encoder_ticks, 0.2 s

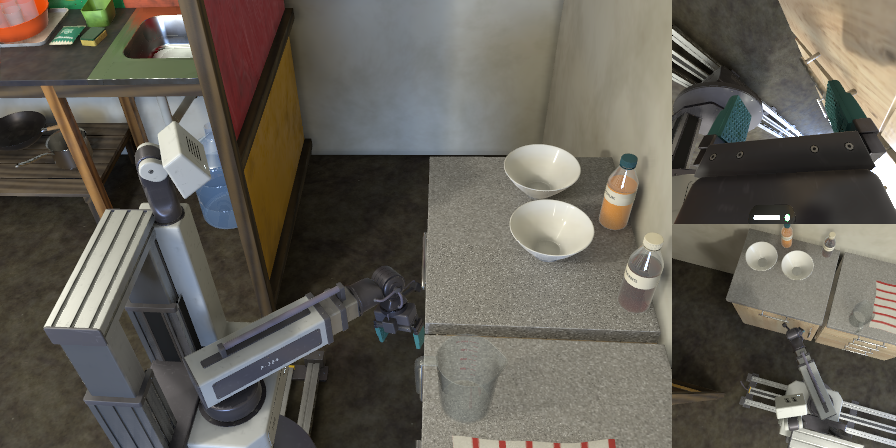R joints -37 27 20 -14 -88 -33, 435 240 602, 17 -17 -97, 92 -31 22, 94. Torso joints 310. Camera 518 -828 2040, -15 71 -69, 99 12 -9
1622,27,20,1890,1043,1673,94,310

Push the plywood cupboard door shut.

1639,30,23,1888,1067,1649,94,309
